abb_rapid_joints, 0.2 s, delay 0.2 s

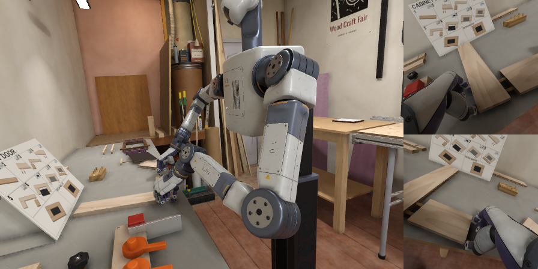R joints 15 85 -63 127 5 -31 99, 377 -305 17, 4 30 -95, 99 -10 1, 19, tips 11 24 124, 14 72 126, 7 43 74, -10 40 66, -22 39 60. L joints 23 21 -67 117 -1 -77 77, 399 -51 16, -1 -32 -95, -100 5 -1, 18, tips 12 -25 124, 14 -72 125, 6 -44 74, -10 -40 66, -22 -39 60. Torso joints 785. Base. Camera 428 682 386, -24 -95 -18, -96 26 -8
T_ROB_R: MoveAbsJ [14.7,85.0,-62.8,126.8,5.0,-31.1,99.5], vmax, fine, tool0;
T_ROB_R: g_MoveTo 18.6;
T_ROB_R: Set_thumb [10.7,24.1,124.1];
T_ROB_R: Set_index [13.9,71.9,125.7];
T_ROB_R: Set_middle [6.5,43.4,74.1];
T_ROB_R: Set_ring [-9.8,40.3,66.0];
T_ROB_R: Set_little [-21.7,39.4,59.7];
T_ROB_L: MoveAbsJ [22.5,20.9,-67.2,117.3,-0.7,-76.8,77.1], vmax, fine, tool0;
T_ROB_L: g_MoveTo 17.8;
T_ROB_L: Set_thumb [12.4,-25.2,123.8];
T_ROB_L: Set_index [14.0,-72.2,125.1];
T_ROB_L: Set_middle [6.3,-43.7,74.1];
T_ROB_L: Set_ring [-9.7,-40.1,66.2];
T_ROB_L: Set_little [-21.6,-39.2,59.6];
Set_torso [784.6];
Set_base [0.0,0.0,0.0];

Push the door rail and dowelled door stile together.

T_ROB_R: MoveAbsJ [15.2,81.7,-63.0,127.7,6.4,-32.5,97.2], vmax, fine, tool0;
T_ROB_R: g_MoveTo 24.2;
T_ROB_R: Set_thumb [20.1,19.9,125.1];
T_ROB_R: Set_index [15.8,74.2,125.8];
T_ROB_R: Set_middle [6.2,44.1,73.9];
T_ROB_R: Set_ring [-9.8,40.4,66.2];
T_ROB_R: Set_little [-21.5,39.4,60.0];
T_ROB_L: MoveAbsJ [22.6,20.2,-67.7,116.7,0.1,-75.5,76.9], vmax, fine, tool0;
T_ROB_L: g_MoveTo 19.3;
T_ROB_L: Set_thumb [18.3,-22.2,124.7];
T_ROB_L: Set_index [15.9,-69.3,126.1];
T_ROB_L: Set_middle [6.2,-43.7,74.2];
T_ROB_L: Set_ring [-9.7,-40.2,66.3];
T_ROB_L: Set_little [-21.5,-39.2,59.7];
